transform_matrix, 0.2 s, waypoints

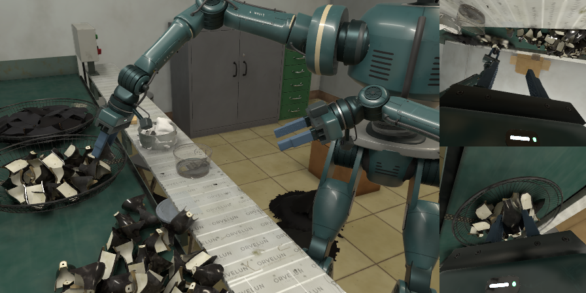R 443 -682 853, 32 -36 -88, 93 28 22, 38. L 343 -227 944, 40 -82 -41, 90 44 0, 60. Camera 1084 -10 1278, -81 -41 -42, -45 89 1
right matrix: -0.170 0.933 0.316 0.443 0.888 0.285 -0.362 -0.682 -0.428 0.219 -0.877 0.853; gripper: 0.038
left matrix: -0.183 0.899 0.397 0.343 0.371 0.437 -0.819 -0.227 -0.910 -0.002 -0.414 0.944; gripper: 0.060

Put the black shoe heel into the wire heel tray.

right matrix: -0.191 0.931 0.312 0.442 0.883 0.302 -0.359 -0.684 -0.428 0.207 -0.880 0.841; gripper: 0.001
